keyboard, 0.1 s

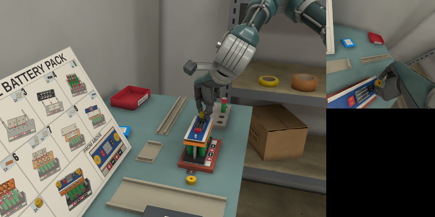R 113 412 823, 0 100 1, -34 -1 94, 10, tips 15 29 124, 15 64 125, 6 43 74, -10 40 66, -22 39 59. Base. Camera 517, 0 44 90, 100 0 0

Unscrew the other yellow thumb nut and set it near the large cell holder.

> d1 f1 q11 l1 x2 thumb 0 -2 0
